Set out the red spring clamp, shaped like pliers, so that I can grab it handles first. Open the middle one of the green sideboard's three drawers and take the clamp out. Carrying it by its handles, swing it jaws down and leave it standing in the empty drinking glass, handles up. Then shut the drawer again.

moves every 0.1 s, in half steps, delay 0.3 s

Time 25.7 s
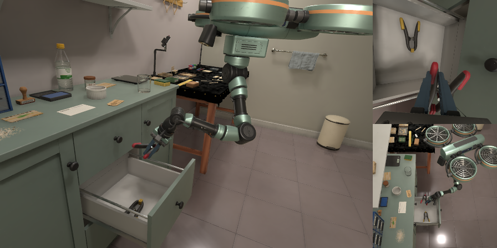C522 R465625464447584515425446538014e571592460

R491398548493524524500e494484484
R486400549493524524500e485484480
R482400551493524524500e478482475
R479400551495522525500e469476474
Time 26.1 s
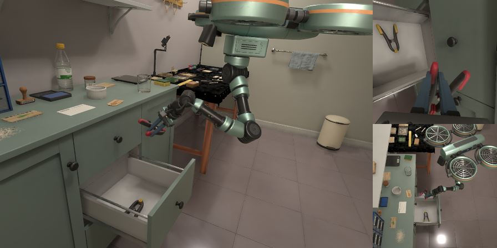C522 R465601474436574521445436554014e573589457

R478400553493522527500e465474473
R475402553492522526500e459470472
R474404555492522526500e452466472
R473404557493522527500e441476484
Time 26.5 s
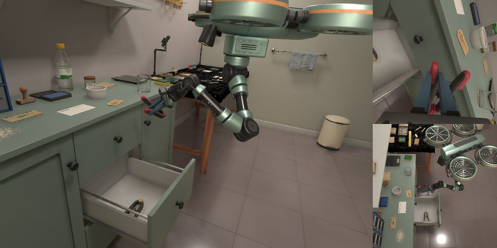C522 R461579486427562529468432566014e566584451

R473404557493522527500e430484493
R474406560492522526500e432474490
R474408562492522529500e435464492
R474410562492524529500e429478504
